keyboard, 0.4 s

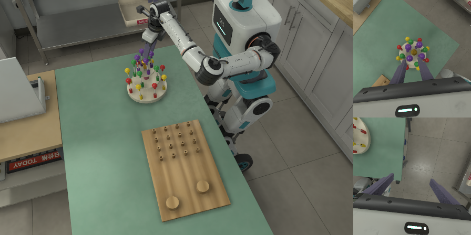R -131 917 1494, 0 100 0, -29 0 96, 128. L -127 871 1055, -25 95 21, 45 -8 89, 40. Base. Camera 1148, 0 79 62, 100 0 0

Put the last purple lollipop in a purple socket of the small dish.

L> d66 r16 s13 i2 q1 j12 z38
